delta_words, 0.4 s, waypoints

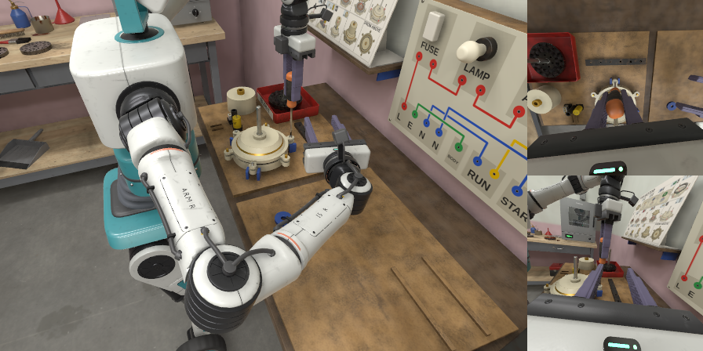R 128 440 675, -8 6 100, 100 -1 8, 56. L 69 443 829, 1 100 -1, 45 -1 -89, 29. Base. Camera 649, -2 67 74, 100 2 0

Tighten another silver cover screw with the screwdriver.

R right 0 L right 1 down 2 away 1 cw 50 close 29 B500500500
